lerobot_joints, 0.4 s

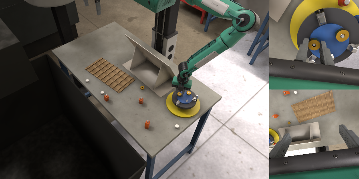R joints 90 16 -69 102 -85 111 -93, 501 5 1400, 0 0 -100, 0 -100 0, 110. L joints 14 91 -71 115 57 -40 73, 270 517 955, 0 0 -100, -53 85 0, 25. Torso joints 908. Base. Camera 1043 1001 2023, -42 -50 -76, -76 65 -1
{"right_j1.pos": 90.2, "right_j2.pos": 15.8, "right_j3.pos": -68.7, "right_j4.pos": 102.0, "right_j5.pos": -85.2, "right_j6.pos": 110.9, "right_j7.pos": -92.9, "right_grip.pos": 100, "left_j1.pos": 13.8, "left_j2.pos": 90.6, "left_j3.pos": -70.9, "left_j4.pos": 115.2, "left_j5.pos": 56.7, "left_j6.pos": -40.3, "left_j7.pos": 72.8, "left_grip.pos": 23, "t1.pos": 907.9, "forward.pos": 0.0, "left.pos": 0.0, "turn_left.pos": 0.0}

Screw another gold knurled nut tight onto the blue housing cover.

{"right_j1.pos": 90.2, "right_j2.pos": 15.8, "right_j3.pos": -68.7, "right_j4.pos": 102.0, "right_j5.pos": -85.2, "right_j6.pos": 110.9, "right_j7.pos": -92.9, "right_grip.pos": 100, "left_j1.pos": 13.5, "left_j2.pos": 90.5, "left_j3.pos": -70.6, "left_j4.pos": 115.1, "left_j5.pos": 57.0, "left_j6.pos": -40.3, "left_j7.pos": 56.5, "left_grip.pos": 0, "t1.pos": 907.9, "forward.pos": 0.0, "left.pos": 0.0, "turn_left.pos": 0.0}
